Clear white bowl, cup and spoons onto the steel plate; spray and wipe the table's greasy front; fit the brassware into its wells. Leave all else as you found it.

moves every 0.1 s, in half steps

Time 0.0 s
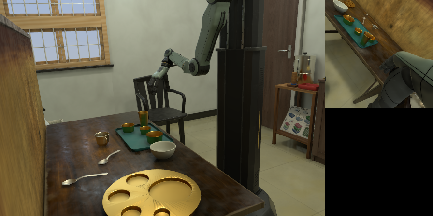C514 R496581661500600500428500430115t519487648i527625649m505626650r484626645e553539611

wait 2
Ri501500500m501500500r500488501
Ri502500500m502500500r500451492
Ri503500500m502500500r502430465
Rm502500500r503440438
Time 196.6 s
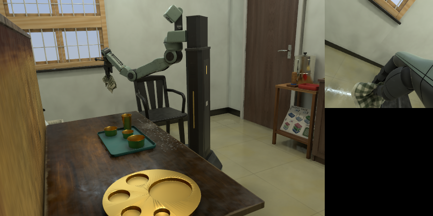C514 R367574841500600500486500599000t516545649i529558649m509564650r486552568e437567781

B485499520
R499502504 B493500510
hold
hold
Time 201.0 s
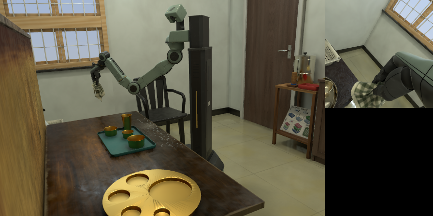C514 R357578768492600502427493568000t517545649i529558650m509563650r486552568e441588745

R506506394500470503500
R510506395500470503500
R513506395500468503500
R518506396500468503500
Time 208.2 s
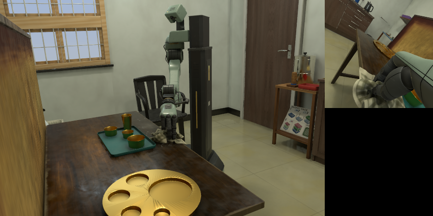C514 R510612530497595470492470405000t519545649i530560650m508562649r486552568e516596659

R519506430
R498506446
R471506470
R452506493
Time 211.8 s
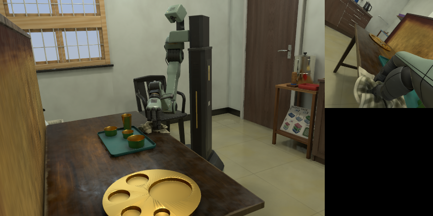C514 R491612567497595470492470405000t519545649i530560650m508561649r486552568e509616683

R541504409
R542504411
R543504409
R542504408
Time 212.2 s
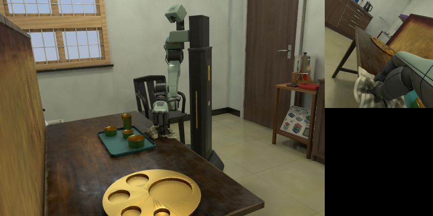C514 R500612547497595470492470405000t519545649i530560650m508561649r486552568e512607670

R541504409
R541506412
R541504415
R534504420
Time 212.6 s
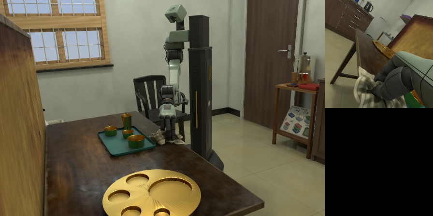C514 R509612528497595470492470405000t519545649i530560650m508561649r486552568e516594657

R510506436
R484504458
R467504491
R458506524
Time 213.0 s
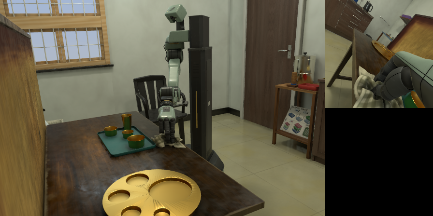C514 R505612521497595470492470405000t519545649i530560650m508562649r486552568e515586651

R457504555
R459504576
R456506585
R456506588
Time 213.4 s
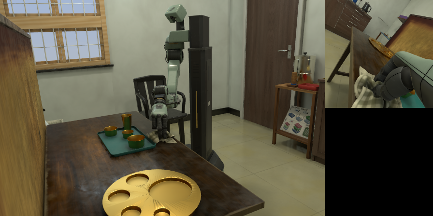C514 R496612538497595468492468406000t519545649i530560650m508562649r486552568e511599662

R455506589
R456506585
R471504555
hold
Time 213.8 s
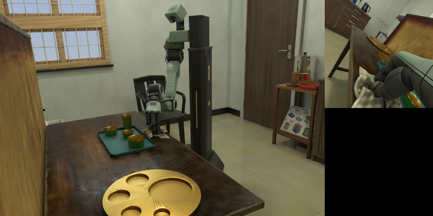C514 R489612552497595468492468406000t519545649i530560650m508562649r486552568e508608673

R497506503
hold
R496504507
R483504536
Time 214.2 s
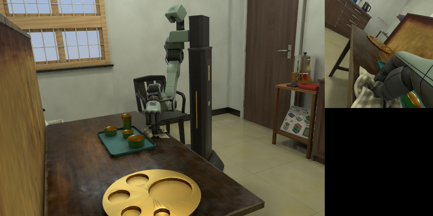C514 R489612554497595469492469405000t519545649i530560650m508562649r486552568e508608673

R464506571
R456504588
R454504591
R454506588
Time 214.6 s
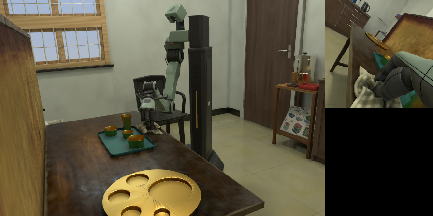C514 R480612572497595468492468406000t519545649i530560650m508562649r486552568e505615684

R454504588
R454504591
R454504591
R452504589
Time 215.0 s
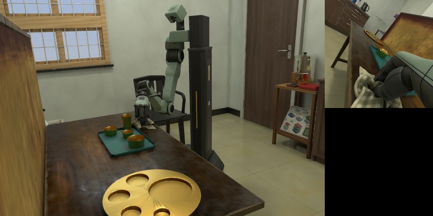C514 R470612592497595468492468406000t519545649i530560650m508562649r486552568e503621696

R452504587
R453506577
R457504567
R483504553
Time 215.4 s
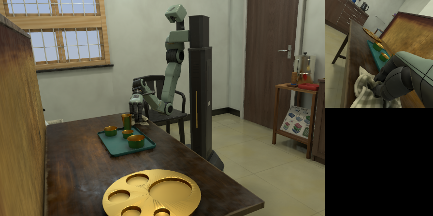C514 R461612607497595468492468406000t519545649i530560650m508562649r486552568e501623705

R516504539
R537504518
R546504494
R545504460
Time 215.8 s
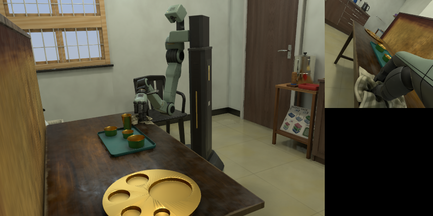C514 R469612609497595469491469405000t519545649i530560650m508561649r486552568e504625708

R541504432
R539504417
R542504411
R543504409
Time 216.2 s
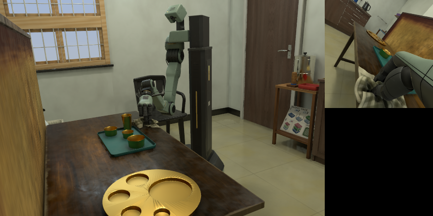C514 R478612591497595470492470405000t519545649i530560650m508561649r486552568e506622698

R542504411
R541504409
R541504409
R542504411
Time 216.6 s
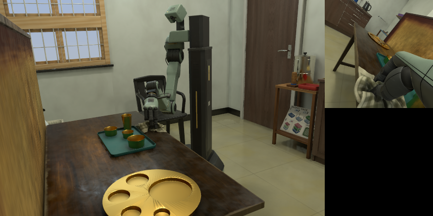C514 R487612571497595470492470405000t519545649i530560650m508561649r486552568e507617686

R543504409
R543504409
R542504411
R542504411
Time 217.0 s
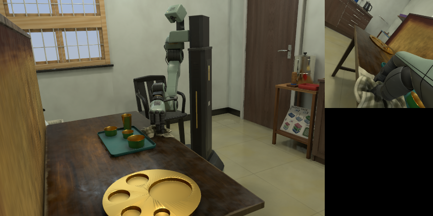C514 R496612551497595470492470405000t519545649i530560650m508561649r486552568e510609673

R541504409
R541506409
R542504411
R541504415
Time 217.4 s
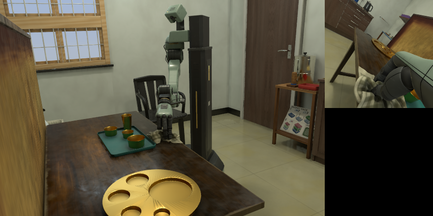C514 R505612531497595470492470405000t519545649i530560650m508561649r486552568e514597660

R535506421
R515504437
R490504461
R472504498
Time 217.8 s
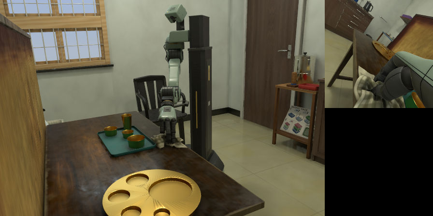C514 R507612520497595470492470405000t519545649i530560650m508561649r486552568e515585650

R463504534
R460504561
R460504578
R458506586
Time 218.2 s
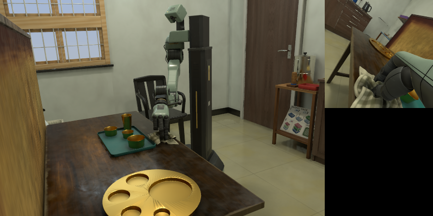C514 R498612534497595469492468405000t519545649i530560650m508561649r486552568e512596659

R456506588
R455506589
R455506589
R454504591
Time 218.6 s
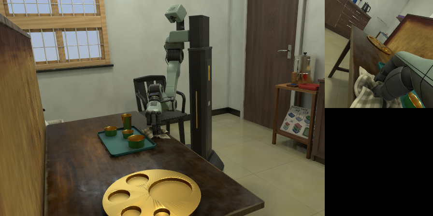C514 R489612554497595468492468406000t519545649i530560650m508562649r486552568e508608672

R454504591
R455506589
R454506588
R452504589
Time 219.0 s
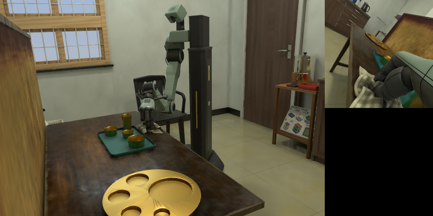C514 R479612573497595468492468406000t519545649i530560650m508562649r486552568e505616685

R452504589
R455506589
R455506589
R449504587
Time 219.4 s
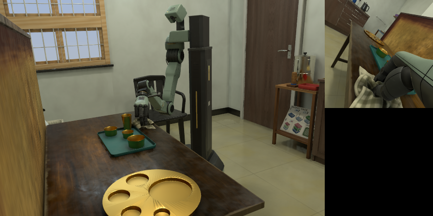C514 R469612592497595468492468406000t519545649i530560650m508561649r486552568e503621696

R443504581
R439502572
R438498560
R455478551
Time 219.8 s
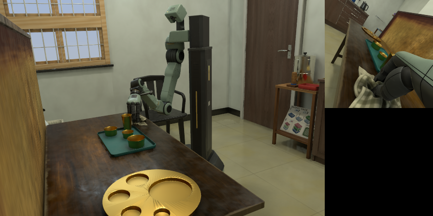C514 R457612607497595469492469405000t519545649i530560650m508561649r486552568e499623704

R479452546
R495428544
R499412543
R497412538
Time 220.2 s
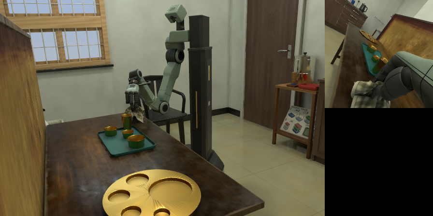C514 R455595616497595469492469405000t519545649i530560650m508561649r486552568e492620701

R493418531
R495436523
R498456514
R499476507
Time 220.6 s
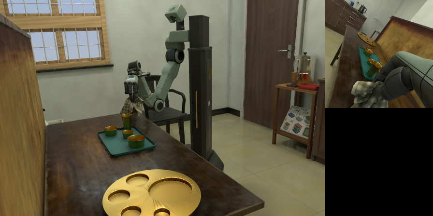C514 R454583621497595469492469405000t519545649i530560650m508561649r486552568e484614696

hold
hold
hold
hold
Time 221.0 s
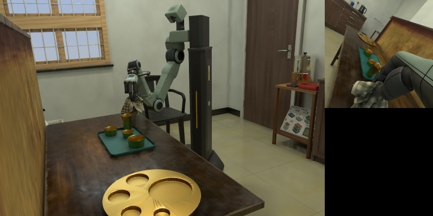C514 R454583621497595469492469405000t519545649i530560650m508561649r486552568e483613696

hold
hold
hold
hold
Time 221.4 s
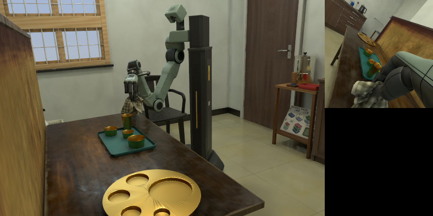C514 R454583621497595469492469405000t519545649i530560650m508561649r486552568e483613696

hold
hold
hold
hold
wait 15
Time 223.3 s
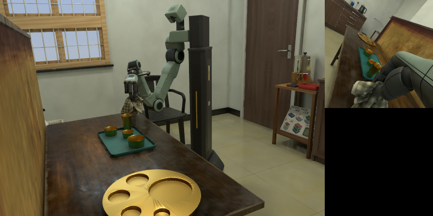C514 R454583621497595469492469405000t519545649i530560650m508561649r486552568e483613696

R504512496
R508530491
R514552485
R518566481
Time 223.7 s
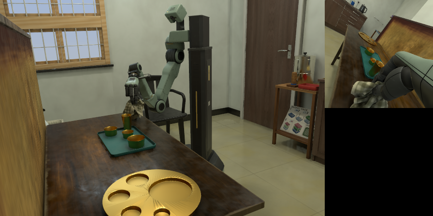C514 R456590619497595470492469405000t519545649i530560650m508561649r486552568e487617698

R520576478
R520578475
R514576467
R508570459
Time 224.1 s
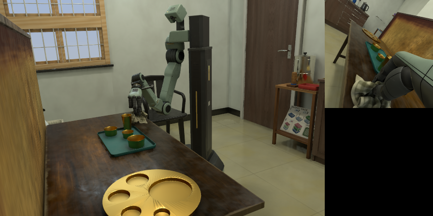C514 R460606613497595470492470405000t519545649i530560650m508561649r486552568e498623705

R515546446
R523520434
R533508424
R537506419
